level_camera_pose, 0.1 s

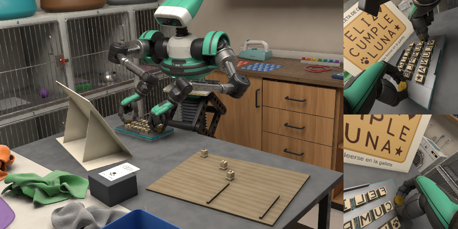R -239 625 1830, -4 100 -7, -100 -4 5, 19, tips 13 30 124, 23 64 125, 6 63 125, -10 41 57, -21 41 51. L -92 622 1699, -6 100 7, 99 5 11, 19, tips 16 -31 123, 23 -64 125, 6 -65 125, -10 -41 57, -22 -41 52. Base. Camera 667, -2 32 95, 100 6 0
R440656707496600493400496505019t500500500i500500500m500500500r500500500l500500500 L477655675494600507599505511019t500500500i500500500m500500500r500500500l500500500 B500500500

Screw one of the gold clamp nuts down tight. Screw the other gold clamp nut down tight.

R440656707495600494400495505004t507522492i499490497m500491496r500502499l500501499 L477655675494600507599505511004t500483494i498510497m499512495l500499499
